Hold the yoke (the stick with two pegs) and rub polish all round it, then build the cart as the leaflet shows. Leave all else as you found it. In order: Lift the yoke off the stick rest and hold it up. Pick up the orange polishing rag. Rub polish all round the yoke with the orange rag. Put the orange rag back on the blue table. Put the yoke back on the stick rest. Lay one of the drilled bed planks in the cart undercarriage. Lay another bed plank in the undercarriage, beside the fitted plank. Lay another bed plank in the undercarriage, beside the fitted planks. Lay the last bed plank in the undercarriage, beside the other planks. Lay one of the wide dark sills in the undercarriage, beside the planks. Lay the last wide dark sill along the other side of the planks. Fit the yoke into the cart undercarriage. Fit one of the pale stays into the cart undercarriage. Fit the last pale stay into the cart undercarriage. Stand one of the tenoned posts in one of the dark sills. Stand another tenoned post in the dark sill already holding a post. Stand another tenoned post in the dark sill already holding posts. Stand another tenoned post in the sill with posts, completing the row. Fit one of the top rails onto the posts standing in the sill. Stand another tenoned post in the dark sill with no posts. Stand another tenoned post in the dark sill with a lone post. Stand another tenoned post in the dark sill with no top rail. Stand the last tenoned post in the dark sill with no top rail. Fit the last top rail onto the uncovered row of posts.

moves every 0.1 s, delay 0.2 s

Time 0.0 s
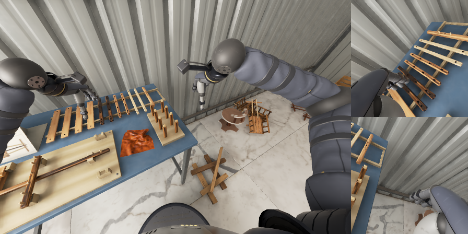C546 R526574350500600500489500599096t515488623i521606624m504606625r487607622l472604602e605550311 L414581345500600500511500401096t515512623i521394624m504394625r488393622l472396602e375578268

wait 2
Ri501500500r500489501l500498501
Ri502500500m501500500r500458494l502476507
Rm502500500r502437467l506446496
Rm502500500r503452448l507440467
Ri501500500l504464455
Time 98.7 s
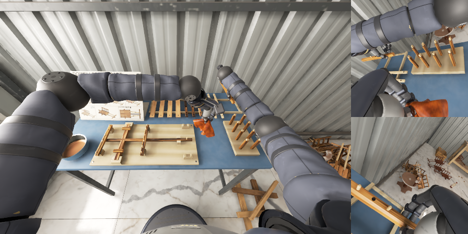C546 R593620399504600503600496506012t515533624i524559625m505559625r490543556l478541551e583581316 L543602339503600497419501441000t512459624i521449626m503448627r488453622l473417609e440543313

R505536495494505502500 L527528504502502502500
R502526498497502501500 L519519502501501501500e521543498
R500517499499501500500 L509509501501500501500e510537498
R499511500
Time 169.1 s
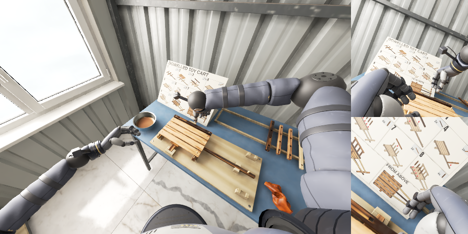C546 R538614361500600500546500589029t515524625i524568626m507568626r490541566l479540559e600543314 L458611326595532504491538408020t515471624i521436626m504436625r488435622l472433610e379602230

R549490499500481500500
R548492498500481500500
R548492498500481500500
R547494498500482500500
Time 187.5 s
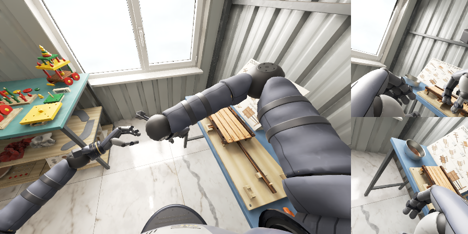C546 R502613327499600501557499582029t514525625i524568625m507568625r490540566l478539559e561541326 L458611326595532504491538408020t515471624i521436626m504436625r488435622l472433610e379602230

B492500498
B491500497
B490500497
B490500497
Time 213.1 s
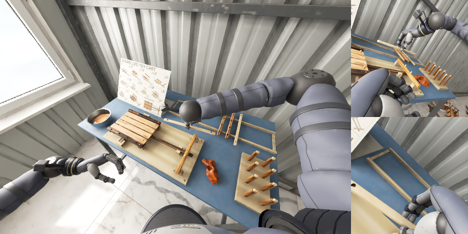C546 R511616345500600500542500591010t515534624i524558625m506558625r490543556l478541551e581544322 L446616288579533449442516420020t515471624i521436626m504436625r488435622l472433610e370585222

R465518495500513500500e454519508
R475516497500508501500e467516504
R488510498500504501500e484509502
R497503499e495502500
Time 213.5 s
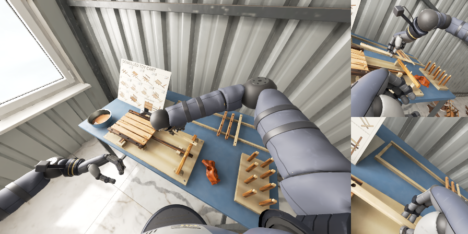C546 R498624343500600500556500583010t515534624i524558625m506558625r490543556l478541551e561553326 L446617288579533449442516420020t515471624i521436626m504436625r488435622l472433610e370586223

hold
hold
R501502500501499499500
R501504500501498498500
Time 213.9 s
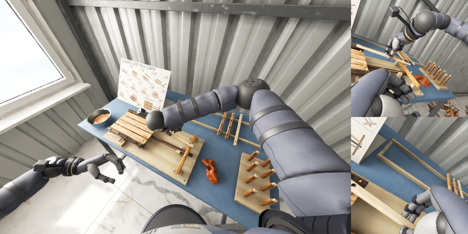C546 R497624343500600500557500582010t515534624i524558625m506558625r490543556l478541551e559552326 L446616288579533449442516420020t515471624i521436626m504436625r488435622l472433610e369585223

R500503500500498499500
hold
R501501500
R501503499
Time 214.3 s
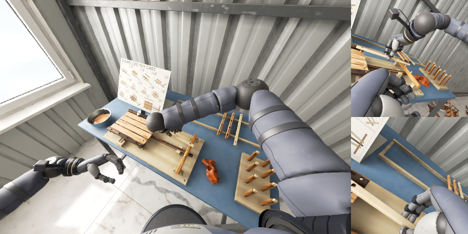C546 R497625343501600500555499583010t515534624i524558625m506558625r490543556l478541551e559553326 L446616288579533449442516420020t515471624i521436626m504436625r488435622l472433610e369585222

R501503500
hold
R500501501
hold
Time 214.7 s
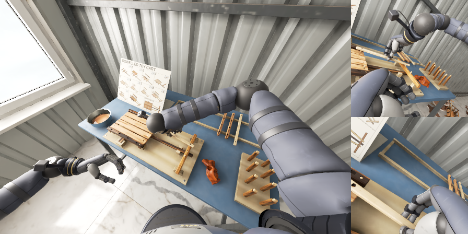C546 R498626343501600500555499583010t515534624i524558625m506558625r490543556l478541551e559553326 L446616288579533449442516420020t515471624i521436626m504436625r488435622l472433610e369585222

R499501499
hold
R500501499
hold
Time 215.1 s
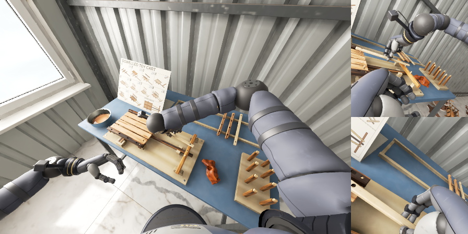C546 R497627343501600500555499583010t515534624i524558625m506558625r490543556l478541551e559554326 L446616288579533449442516420020t515471624i521436626m504436625r488435622l472433610e369585222

R501501500t500511497m499494497
hold
hold
hold
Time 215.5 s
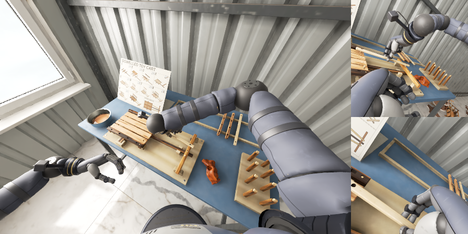C546 R497627343501600500555499583010t515533624i523558625m506558625r490543556l478541551e559554326 L446616288579533449442516420020t515471624i521436626m504436625r488435622l472433610e369585223

R500500500
hold
hold
R500504500
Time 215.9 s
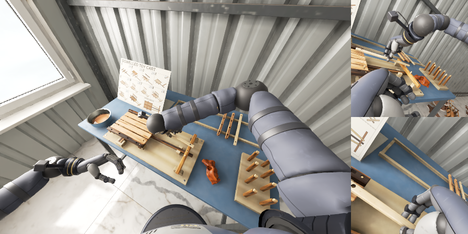C546 R497627343501600500555499583010t515533624i523558625m506558625r490543556l478541551e559554326 L446616288579533449442516420020t515471624i521436626m504436625r488435622l472433610e369585223

R500506500
R500504500
R500501500t500509497i499496498m500496498
Rt500503499i500499499m500499499
